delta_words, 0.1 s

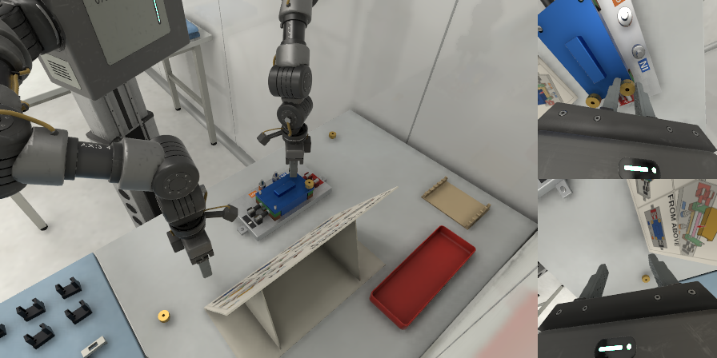R -169 675 392, 0 100 0, 47 0 -88, 71. L 53 716 704, 0 100 0, 1 0 100, 24. Base. Camera 797, -2 73 68, 100 2 0

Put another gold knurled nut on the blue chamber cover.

R right 0 L right 1 down 1 away 1 cw 1 open 11 B500500500
